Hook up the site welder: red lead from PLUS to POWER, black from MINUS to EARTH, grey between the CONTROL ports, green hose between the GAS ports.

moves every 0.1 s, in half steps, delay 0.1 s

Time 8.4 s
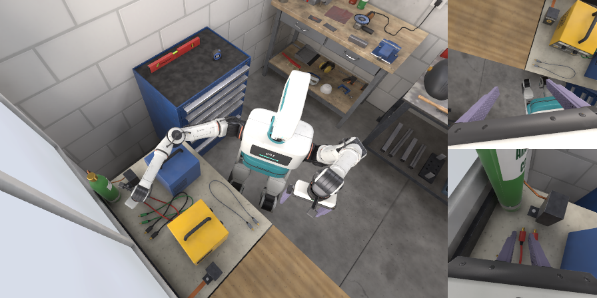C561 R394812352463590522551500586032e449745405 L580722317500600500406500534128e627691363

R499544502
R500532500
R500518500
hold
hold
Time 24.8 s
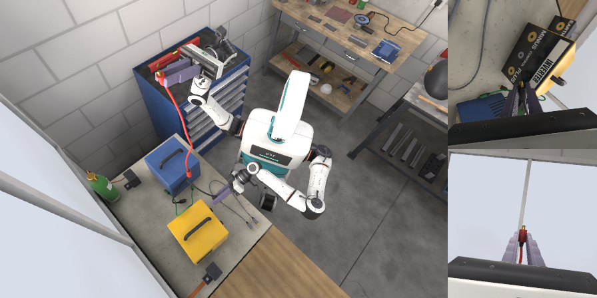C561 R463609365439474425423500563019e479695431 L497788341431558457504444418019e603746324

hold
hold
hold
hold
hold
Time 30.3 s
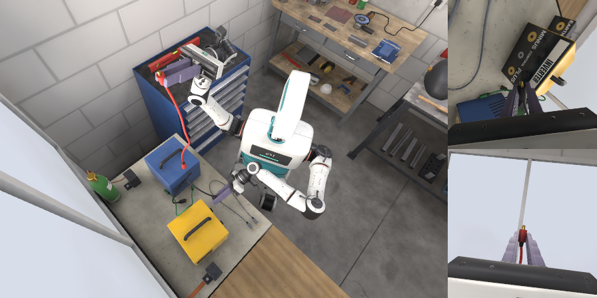C561 R463609365439474425423500563019e479695431 L497788341431558457504444418019e603746324

hold
hold
hold
hold
hold
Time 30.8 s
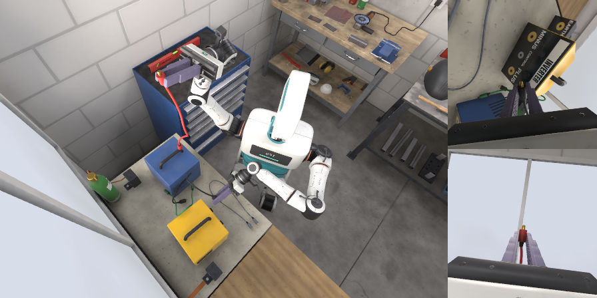C561 R463609365439474425423500563019e479695431 L497788341431558457504444418019e603746324

hold
hold
hold
hold
hold
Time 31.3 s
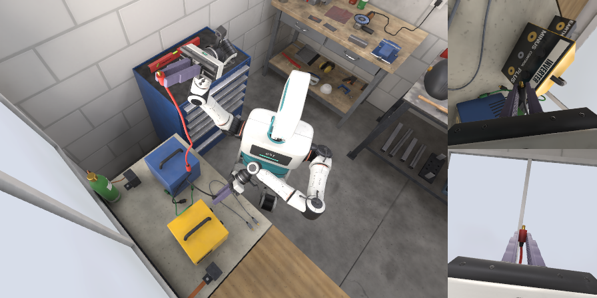C561 R463609365439474425423500563019e479695431 L497788341431558457504444418019e603746324

hold
hold
hold
hold
hold
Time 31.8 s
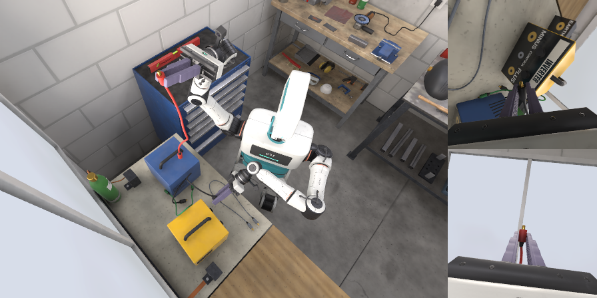C561 R463609365439474425423500563019e479695431 L497788341431558457504444418019e603746324

hold
hold
hold
L496472499492504499500
L491442495481508500500
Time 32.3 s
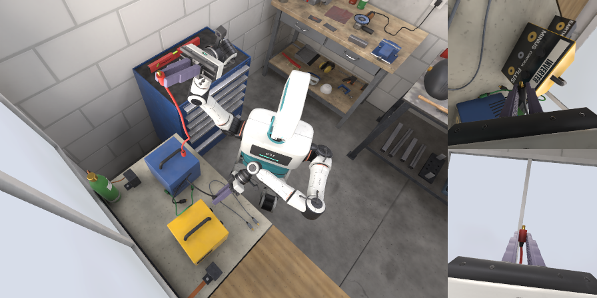C561 R463609365439474425423500563019e479695431 L497788341431558457503443418019e603745324

L484414490475510499500
L478398486470510500500
L471394481468512499500e500438523
L464396476468512499500
L455398471464514504500
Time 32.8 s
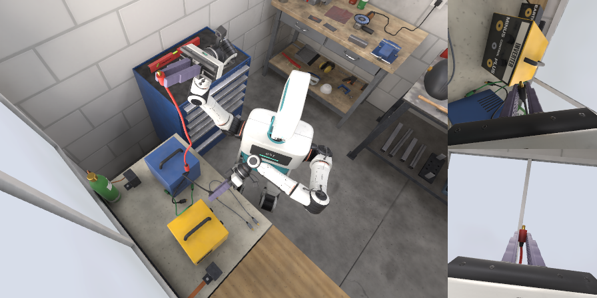C561 R463609365439474425423500564019e478695431 L491762337427547450495424436019e603730329

L446402468460516511500
L439406463459516513500
L436412460464514512500
L432416458466514513500
L432416458466514513500
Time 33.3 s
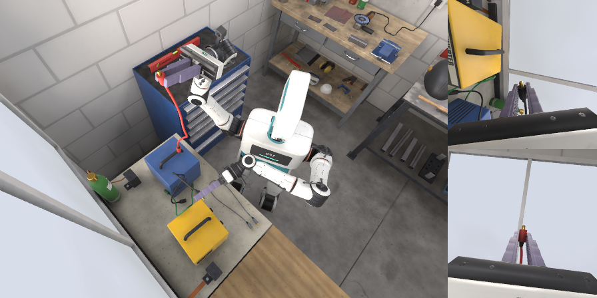C561 R463609365439474425423500563019e478695431 L477739328418525448495407464019e601726332

L438412460464514512500
L443410464464516512500e479494516
L454402468464514512500
L466394475464512512500
L481390482468506512500
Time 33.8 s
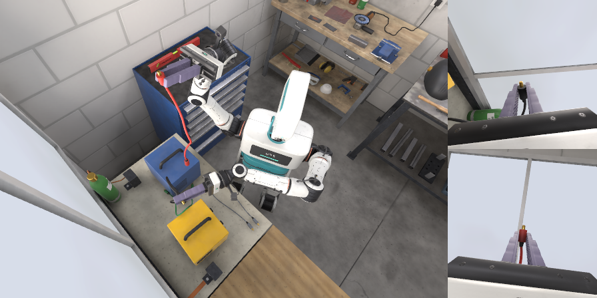C561 R463609365439474425423500563019e479695431 L460711317410497456503400501019e594724338

L496388488472502513500
L510386497473502511500
L520386503474502512500e508468520
L528388506474500512500
L533390508474500512500
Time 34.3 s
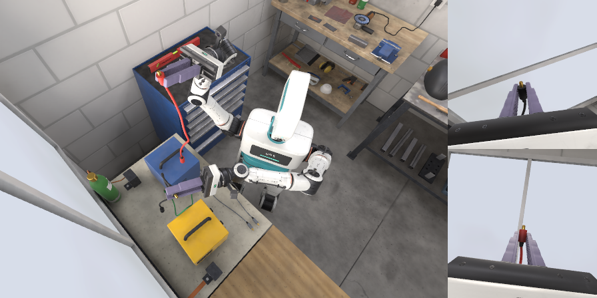C561 R463609365439474425423500563019e479695431 L460683316410479462512404525019e593718343

L535392510477500511500
L538394512480500510500
L541394517481498510500
L543396516481498510500
L543400518482500508500
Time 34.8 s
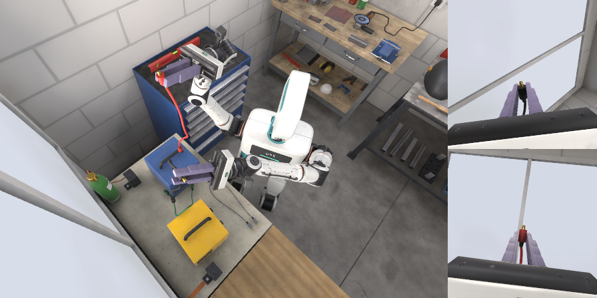C561 R463609365439474425423500563019e479695431 L470654319413463468521413545019e597710348

L543406518484500509500
L535424515487498506500
L524446509492498505500
L512470507
L504492501499500502500
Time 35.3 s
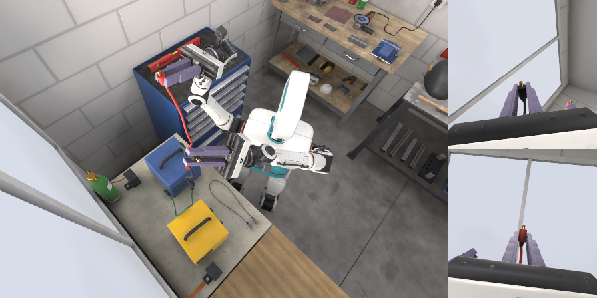C561 R463609365439474425423500564019e479695431 L480632323416453473525421556019e600702357

L500498500
hold
hold
hold
hold
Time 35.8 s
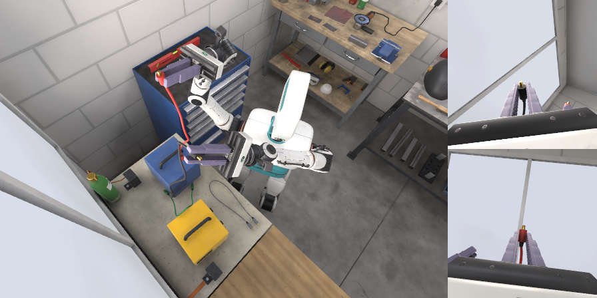C561 R463609365439474425423500563019e479695431 L481631323416452473526422557019e600702357

hold
hold
hold
hold
L500500500500500500500
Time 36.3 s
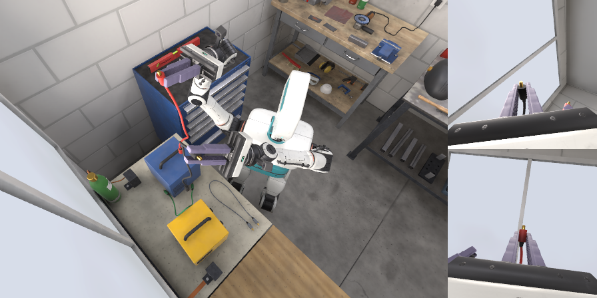C561 R463609365439474425423500563019e479695431 L481631323416453473526422557019e600702357

hold
hold
hold
hold
hold
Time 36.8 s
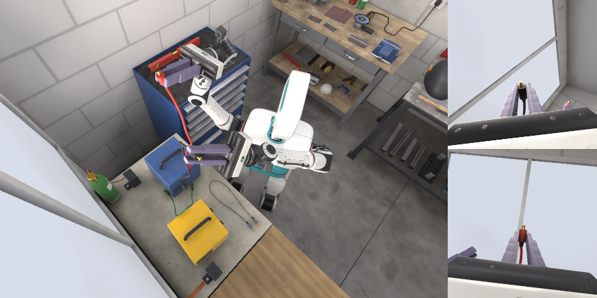C561 R463609365439474425423500563019e479695431 L481631323416453473526422557019e600702357

hold
hold
hold
hold
hold
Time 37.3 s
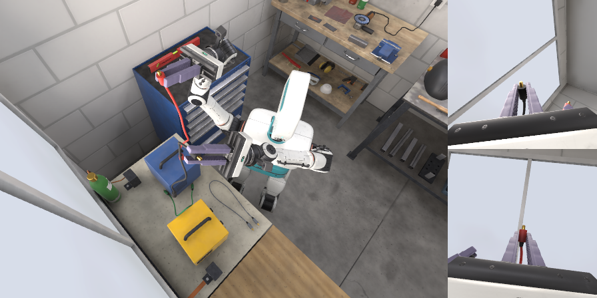C561 R463609365439474425423500563019e479695431 L481631323416453473526422557019e600702357

hold
hold
hold
hold
hold
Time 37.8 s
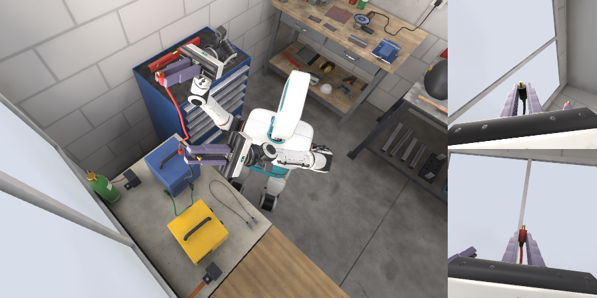C561 R463609365439474425423500563019e479695431 L481631323416453473526422557019e600702357

hold
hold
hold
hold
hold
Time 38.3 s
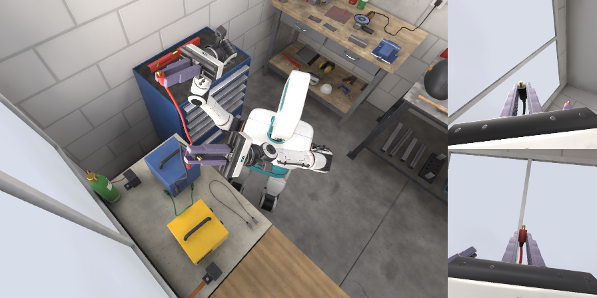C561 R463609365439474425423500563019e479695431 L481631323416453473526422557019e600702357

hold
hold
hold
hold
hold
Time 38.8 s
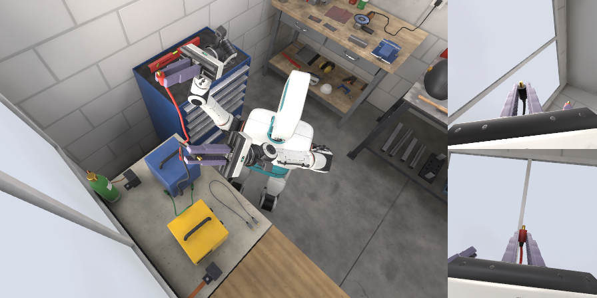C561 R463609365439474425423500563019e479695431 L481631323416453473526422557019e600702357

hold
hold
hold
hold
hold
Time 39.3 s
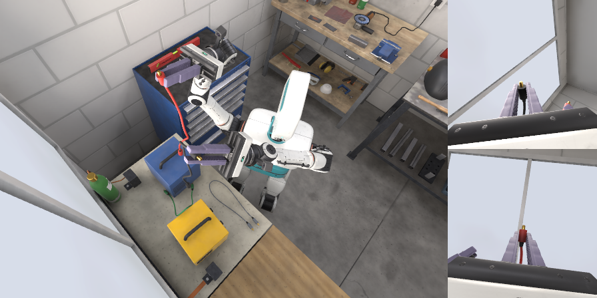C561 R463609365439474425423500563019e479695431 L481631323416453473526422557019e600702357

hold
hold
hold
hold
hold
